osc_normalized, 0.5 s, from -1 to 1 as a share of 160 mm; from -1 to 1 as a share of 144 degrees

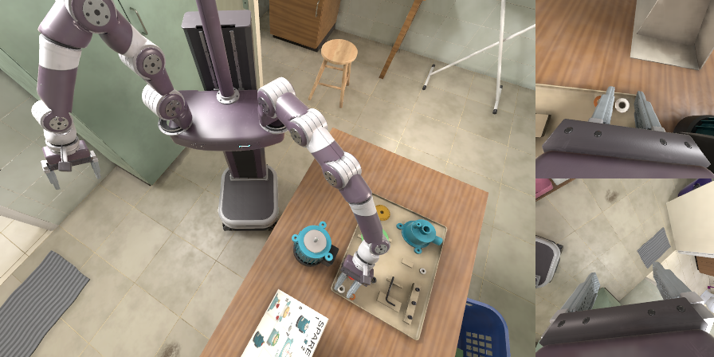R 324 -430 353, 32 -29 -90, 54 -73 42, 94. L 625 421 48, 60 -38 -70, -54 -84 0, 37. Base. Camera 656 179 1004, -45 -3 -89, 0 100 -3

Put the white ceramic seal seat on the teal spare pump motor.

[0.002, 0.001, 0.000, 0.000, 0.000, 0.000, -1.00, -0.001, -0.005, -0.120, 0.000, 0.000, 0.000, 0.22, 0.000, 0.000, 0.000]
